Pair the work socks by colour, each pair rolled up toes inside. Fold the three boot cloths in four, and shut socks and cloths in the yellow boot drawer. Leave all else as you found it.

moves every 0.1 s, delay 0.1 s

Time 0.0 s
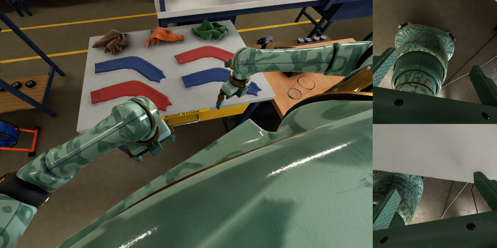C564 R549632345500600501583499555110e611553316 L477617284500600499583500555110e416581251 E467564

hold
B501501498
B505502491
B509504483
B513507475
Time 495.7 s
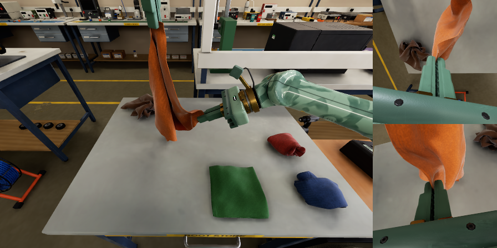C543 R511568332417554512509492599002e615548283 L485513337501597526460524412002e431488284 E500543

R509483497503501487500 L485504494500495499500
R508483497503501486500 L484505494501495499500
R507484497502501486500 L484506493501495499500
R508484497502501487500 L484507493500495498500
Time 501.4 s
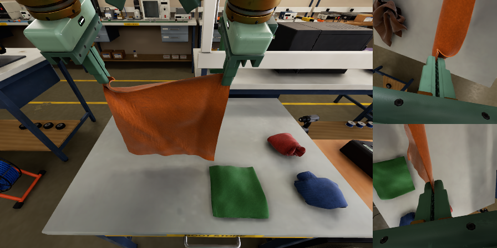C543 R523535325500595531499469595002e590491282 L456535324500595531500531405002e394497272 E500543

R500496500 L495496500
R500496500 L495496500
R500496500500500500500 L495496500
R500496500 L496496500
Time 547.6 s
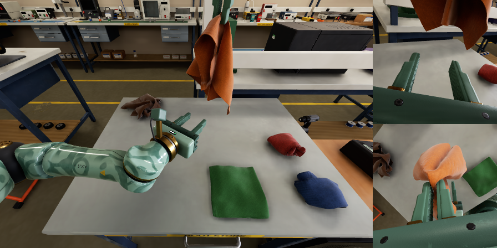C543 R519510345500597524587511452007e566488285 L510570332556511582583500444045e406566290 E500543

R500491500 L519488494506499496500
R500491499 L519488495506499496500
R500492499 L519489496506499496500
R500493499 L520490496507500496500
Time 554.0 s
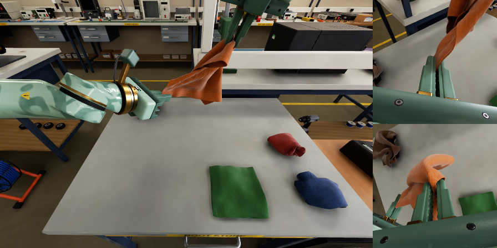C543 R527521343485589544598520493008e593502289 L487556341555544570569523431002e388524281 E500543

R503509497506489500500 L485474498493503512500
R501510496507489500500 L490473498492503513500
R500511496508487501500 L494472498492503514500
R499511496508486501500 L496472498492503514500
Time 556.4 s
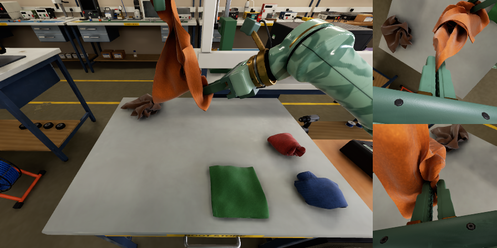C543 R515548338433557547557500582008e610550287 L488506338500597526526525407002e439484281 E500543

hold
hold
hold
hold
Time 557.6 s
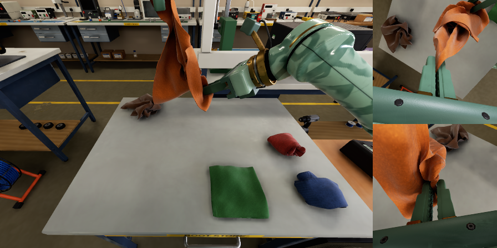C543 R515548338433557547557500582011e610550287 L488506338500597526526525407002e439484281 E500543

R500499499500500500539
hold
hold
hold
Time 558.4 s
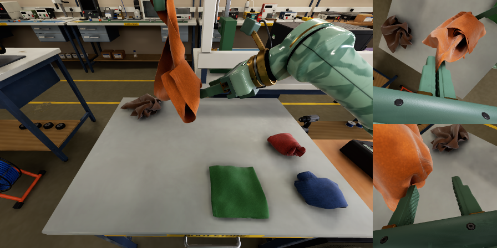C543 R515548338433557547557500582050e610550287 L488506338500597526526525407002e439484281 E500543

hold
R503503497501498501500
R508507493502495503500
R513510490503493505500
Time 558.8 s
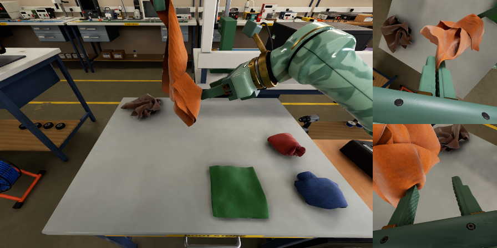C543 R516549337431556546556500583050e611551286 L488506338500597526526525407002e439484281 E500543

R515513488503492506500
R516515487503491507500
R516515487503491507500
R516514487503491507500
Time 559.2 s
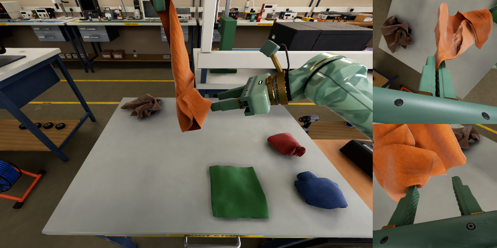C543 R523556331420546538543501590050e621561273 L488506338500597526526525407002e439484281 E500543

R516513487504492507500
R513511490503494506500
R509508493502495504500
R504504496
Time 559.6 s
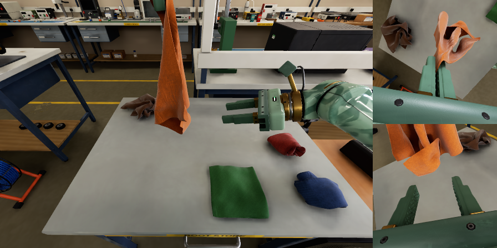C543 R529561327413538532534500594050e626565263 L488506338500597526526525407002e439484281 E500543

hold
hold
hold
hold
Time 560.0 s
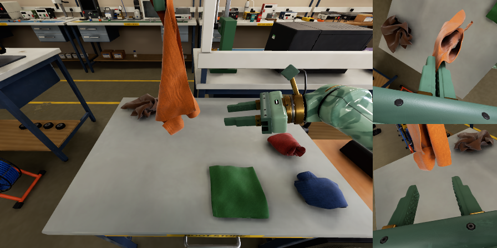C543 R529561327413537531534500594050e626566263 L488506338500597526526525407002e439484281 E500543

hold
hold
hold
hold
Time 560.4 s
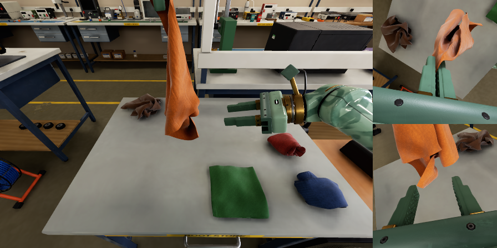C543 R529561327413537531534500594050e626566263 L488506338500597526526525407002e439484281 E500543

hold
hold
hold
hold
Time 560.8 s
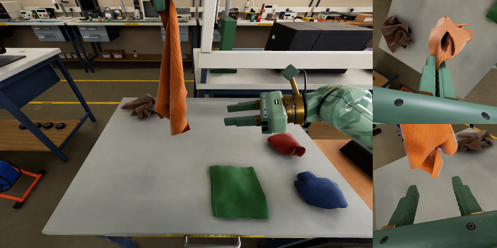C543 R529561327413537531534500594050e626566263 L488506338500597526526525407002e439484281 E500543

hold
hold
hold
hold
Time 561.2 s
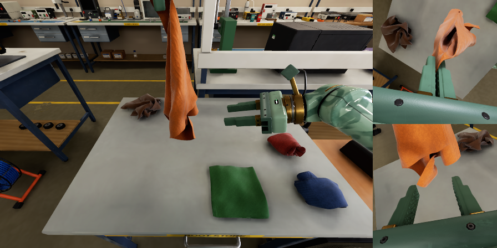C543 R529561327413537531534500594050e626566263 L488506338500597526526525407002e439484281 E500543

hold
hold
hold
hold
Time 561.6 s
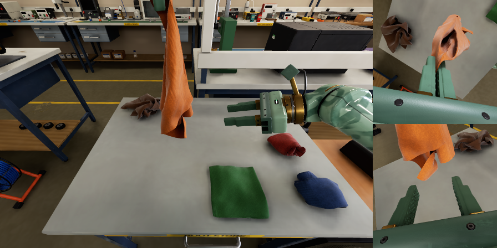C543 R529561327413537531534500594050e626566263 L488506338500597526526525407002e439484281 E500543

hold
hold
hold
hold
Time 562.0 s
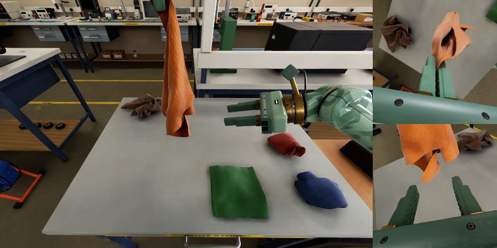C543 R529561327413537531534500594050e626566263 L488506338500597526526525407002e439484281 E500543

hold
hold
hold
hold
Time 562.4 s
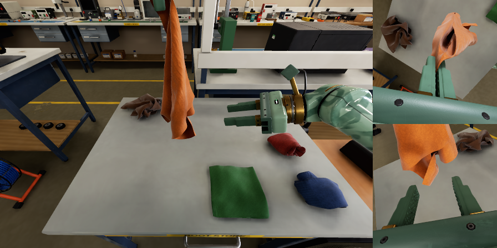C543 R529561327413537531534500594050e626566263 L488506338500597526526525407002e439484281 E500543

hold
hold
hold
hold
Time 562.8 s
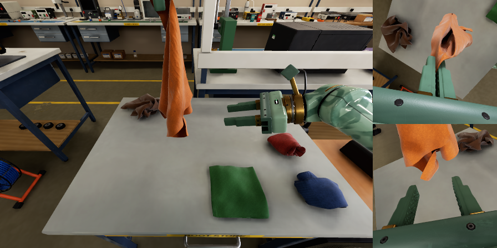C543 R529561327413537531534500594050e626566263 L488506338500597526526525407002e439484281 E500543

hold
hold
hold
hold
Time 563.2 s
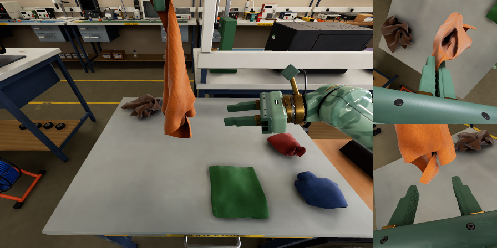C543 R529561327413537531534500594050e626566263 L488506338500597526526525407002e439484281 E500543

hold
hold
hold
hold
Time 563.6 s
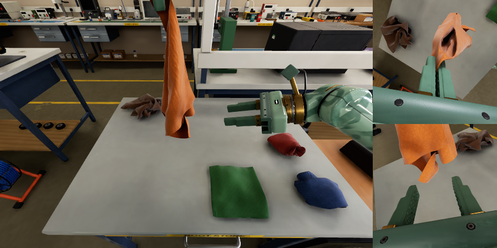C543 R529561327413537531534500594050e626566263 L488506338500597526526525407002e439484281 E500543

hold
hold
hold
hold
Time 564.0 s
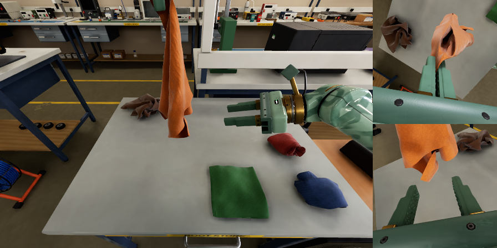C543 R529561327413537531534500594050e626566263 L488506338500597526526525407002e439484281 E500543

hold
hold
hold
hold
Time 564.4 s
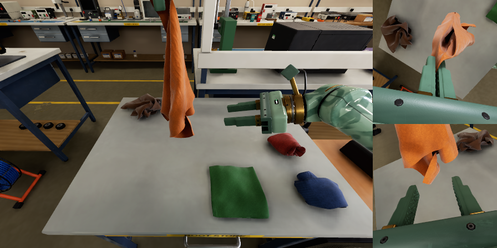C543 R529561327413537531534500594050e626566263 L488506338500597526526525407002e439484281 E500543

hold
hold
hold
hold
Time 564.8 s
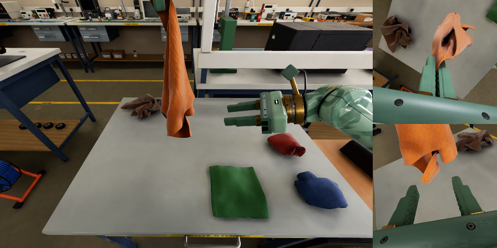C543 R529561327413537531534500594050e626566263 L488506338500597526526525407002e439484281 E500543

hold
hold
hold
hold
R499499500 L500500500500503501500
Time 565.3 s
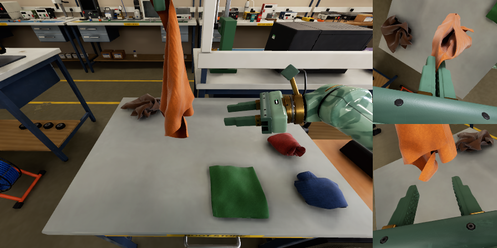C543 R529561327413537531534500594050e626566263 L488506338500597526526525407002e439484281 E500543

R499498499500499500500 L500500500500506502500
R498498499500498499500 L500501500500508502500
R497498499500498499500 L500501501500510503500
R497498499 L499501501500511503500
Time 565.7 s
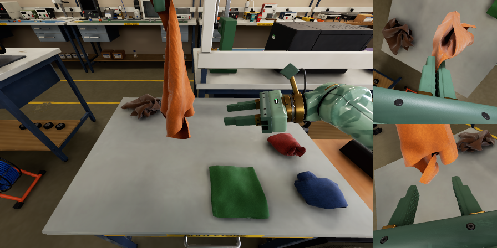C543 R529561327412538530532500595050e626565264 L488506338500597526517525405002e439485282 E500543

R498497499500499500500 L500501501500512503500
R497497499500498499500 L500501501500512503500
R497498499500498499500 L500501501500511503500
R497499499500498499500 L500501501500511503500
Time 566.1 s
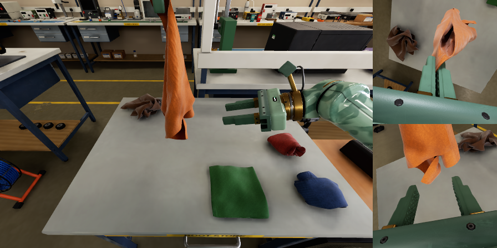C543 R528560327412539528530500595050e625565265 L488507339500597526500526403002e439486283 E500543

R498498499 L500501501501511503500
R498497499500498499500 L499501501501511504500
R497498499 L499501500500512504500
R497498499499498500500 L500501501500512503500
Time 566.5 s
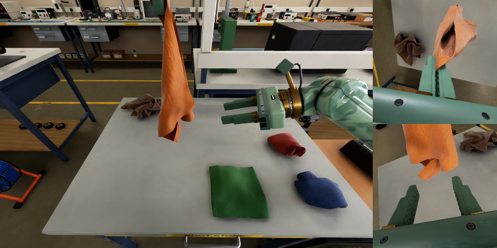C543 R526559326412540525527499596050e624565267 L488508340499597526481526405002e439488285 E500543

R497498499 L500501501500511503500
R497498499500498499500 L500502501500511503500
R498498499 L500501500500511503500
R498498499500499499500 L500501501500511503500
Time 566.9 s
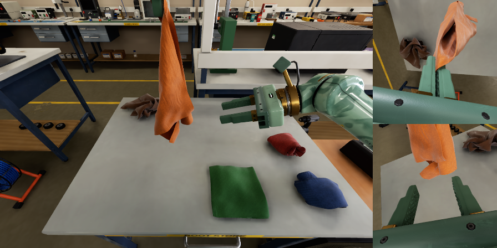C543 R525559326412541522524500597050e623565269 L488508341500597526463524410002e439490286 E500543

R497498498500498499500 L500501501500511503500
R497498499 L500501501500512503500
R497497499500499500500 L500501501500512503500
R498497499500498500500 L500501500500511503500
